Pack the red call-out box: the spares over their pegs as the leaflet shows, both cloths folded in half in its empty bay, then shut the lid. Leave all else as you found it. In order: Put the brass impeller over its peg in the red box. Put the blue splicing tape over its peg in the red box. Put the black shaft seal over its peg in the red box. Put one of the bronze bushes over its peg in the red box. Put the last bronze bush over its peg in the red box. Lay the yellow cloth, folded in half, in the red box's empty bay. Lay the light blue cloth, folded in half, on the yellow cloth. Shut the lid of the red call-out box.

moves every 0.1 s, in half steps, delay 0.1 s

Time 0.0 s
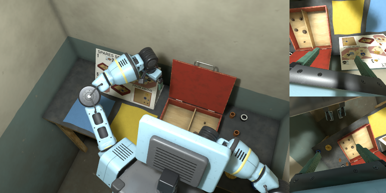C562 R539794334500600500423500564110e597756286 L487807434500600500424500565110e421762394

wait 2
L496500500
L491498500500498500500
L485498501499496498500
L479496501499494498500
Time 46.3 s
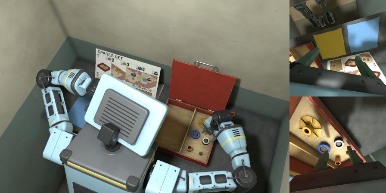C562 R562873383478597489562505421058e584813312 L426821405500600500437500577110e358789434

R530500524498536501500
R532496527500538500500
R532500527500538500500
R530500528499536503500
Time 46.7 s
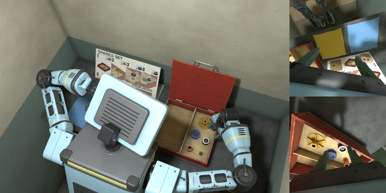C562 R568873388475597495537504407058e584813314 L426821405500600500437500577110e358789434

R531500530499536503500
R534500530498538501500
R535500532498538501500
R533498533498538501500
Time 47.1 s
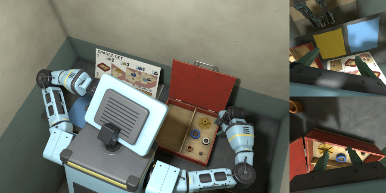C562 R575873394473596501510504401058e584813317 L426821405500600500437500577110e358789434

R535498532500538500500
R536500534501536502500
R536502534499536503500
R536500534498538501500
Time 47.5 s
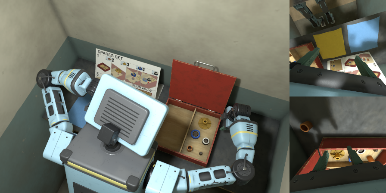C562 R583872401473596508482504402058e584814321 L426821405500600500437500577110e358789434

R536500536498538501500
R537500535498538501500
R536500534501536502500
R536502534501536502500
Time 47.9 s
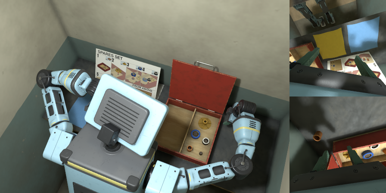C562 R591872409475596514455502411058e582815327 L426821405500600500437500577110e358789434

R536508534498538501500
R537514535498538501500
R535520532498534501500
R529524526500530500500
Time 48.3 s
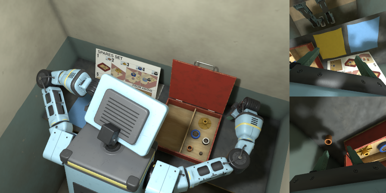C562 R599874416479596521432501427058e581816334 L426821405500600500437500577110e358789434

R519520519500520500500
R510510508500508500500
hold
hold
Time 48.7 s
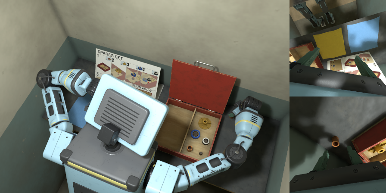C562 R603878420482596523422500438058e579817339 L426821405500600500437500577110e358789434

hold
R502520503500502500490
R505540504500502500487
R503552505
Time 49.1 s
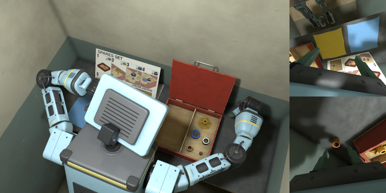C562 R604881420482596523421500438051e579818339 L426821405500600500437500577110e358789434

R503548508
R498540508
R497530507
R498520504
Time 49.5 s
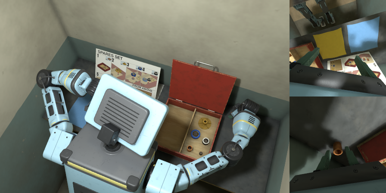C562 R604890422482596523421500438045e576823343 L426821405500600500437500577110e358789434

R498512501
R500506500
hold
hold
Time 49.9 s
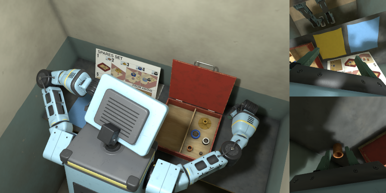C562 R604892422482596523421500438045e576824344 L426821405500600500437500577110e358789434

R500500500500500500460
R500500500500500500460
R500500500500500500464
hold
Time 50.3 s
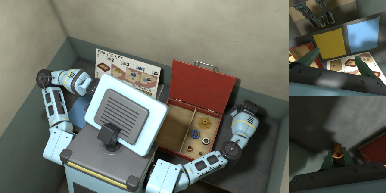C562 R604892422482596523421500438028e576824344 L426821405500600500437500577110e358789434

R500496500
R499480496e506482491
R501456490
R495426484500498500500
R483410473500496500500
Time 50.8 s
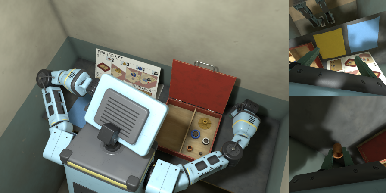C562 R604888421482596524421501438028e577821342 L426821405500600500437500577110e358789434

R464410459500492500500
R449428443498486501500
R434458428499482503500
R426484419501478502500
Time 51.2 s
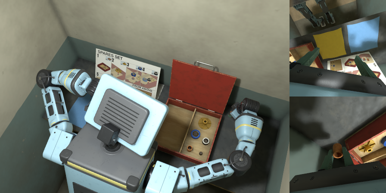C562 R595869411481596522426501432028e583812323 L426821405500600500437500577110e358789434

R423498414500476500500
R423500414498476501500
R421502415498476501500
R421502415498476501500
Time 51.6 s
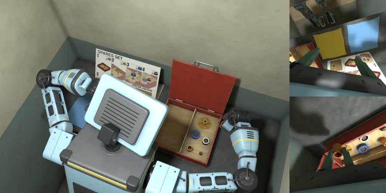C562 R581868395478596519437501422028e584812308 L426821405500600500437500577110e358789434

R423502414498476501500
R423502414499478503500
R425502418499478503500
R429502424498478501500
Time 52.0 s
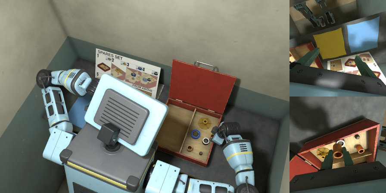C562 R564869377475596515451501413028e583811292 L426821405500600500437500577110e358789434

R445502441500482500500
R463500457500488500500
R481500479
R494500494
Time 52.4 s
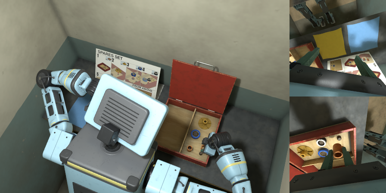C562 R552869364473596512462501407028e580809282 L426821405500600500437500577110e358789434

hold
hold
R499520498
R497540499498500501500
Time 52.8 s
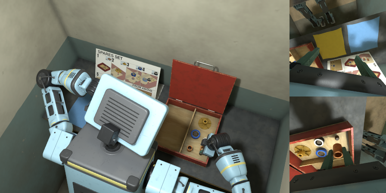C562 R551869363473596511463501407028e580809281 L426821405500600500437500577110e358789434

R497550499
R497548499
R497540499
R500528500
